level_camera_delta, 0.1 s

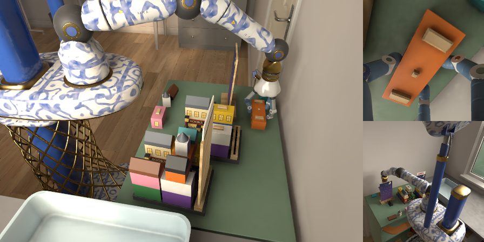R 304 616 782, 0 100 0, 98 0 -19, 59, tips 0 -42 147, 30 19 147, -29 19 147. Base. Camera 649, -1 65 76, 100 1 0

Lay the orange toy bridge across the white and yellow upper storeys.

R500500500500500500485t500512497i496491498m505491498 B500500500
